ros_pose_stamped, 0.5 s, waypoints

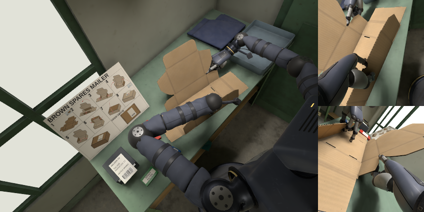R 632 -166 820, -1 34 -94, -4 94 34, 0, tips 26 84 87, 24 139 101, 5 40 64, -10 38 59, -21 38 54. L 415 9 838, -20 10 -98, -88 41 22, 26, tips 19 -51 119, 20 -66 124, -4 -118 126, -13 -48 120, -27 -54 109. Camera 69 321 1712, 51 -11 -86, -43 -89 -14
right_pose: {position: {x: 0.6320, y: -0.1661, z: 0.8200}, orientation: {x: -0.021, y: 0.985, z: 0.172, w: 0.001}}
right_gripper: {position: 0.0000}
right_thumb: {thumb_x: 0.0260, thumb_y: 0.0837, thumb_z: 0.0874}
right_index: {index_x: 0.0240, index_y: 0.1386, index_z: 0.1014}
right_middle: {middle_x: 0.0052, middle_y: 0.0405, middle_z: 0.0641}
right_ring: {ring_x: -0.0096, ring_y: 0.0377, ring_z: 0.0589}
right_little: {little_x: -0.0212, little_y: 0.0377, little_z: 0.0544}
left_pose: {position: {x: 0.4149, y: 0.0088, z: 0.8384}, orientation: {x: 0.534, y: -0.838, z: -0.095, w: 0.058}}
left_gripper: {position: 0.0257}
left_thumb: {thumb_x: 0.0189, thumb_y: -0.0513, thumb_z: 0.1188}
left_index: {index_x: 0.0198, index_y: -0.0665, index_z: 0.1237}
left_middle: {middle_x: -0.0036, middle_y: -0.1176, middle_z: 0.1264}
left_ring: {ring_x: -0.0126, ring_y: -0.0484, ring_z: 0.1196}
left_little: {little_x: -0.0275, little_y: -0.0538, little_z: 0.1089}

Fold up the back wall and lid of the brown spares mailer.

right_pose: {position: {x: 0.6259, y: -0.1678, z: 0.8322}, orientation: {x: -0.054, y: 0.987, z: 0.151, w: -0.007}}
right_gripper: {position: 0.0007}
right_thumb: {thumb_x: 0.0261, thumb_y: 0.0840, thumb_z: 0.0878}
right_index: {index_x: 0.0296, index_y: 0.1506, index_z: 0.0866}
right_middle: {middle_x: 0.0058, middle_y: 0.0407, middle_z: 0.0641}
right_ring: {ring_x: -0.0097, ring_y: 0.0378, ring_z: 0.0586}
right_little: {little_x: -0.0205, little_y: 0.0374, little_z: 0.0549}
left_pose: {position: {x: 0.4123, y: 0.0100, z: 0.8291}, orientation: {x: 0.533, y: -0.835, z: -0.112, w: 0.073}}
left_gripper: {position: 0.0097}
left_thumb: {thumb_x: 0.0174, thumb_y: -0.0624, thumb_z: 0.1127}
left_index: {index_x: 0.0204, index_y: -0.0581, index_z: 0.1216}
left_middle: {middle_x: -0.0012, middle_y: -0.1152, middle_z: 0.1277}
left_ring: {ring_x: -0.0121, ring_y: -0.0475, ring_z: 0.1191}
left_little: {little_x: -0.0268, little_y: -0.0539, little_z: 0.1090}
